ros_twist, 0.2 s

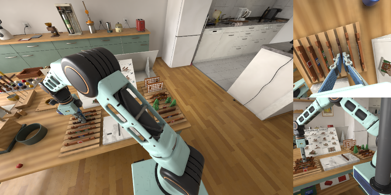R 413 445 837, 0 0 -100, 100 6 0, 7. Base. Camera -1 118 1387, 68 -15 -72, -21 -98 0

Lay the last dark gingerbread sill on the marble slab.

twist: {linear: {x: -0.009, y: -0.019, z: 0.098}, angular: {x: -0.01, y: 0.01, z: 0.13}}
gripper: {position: 0.000}
cmd_vel: {linear: {x: 0.000, y: 0.000}, angular: {z: 0.00}}
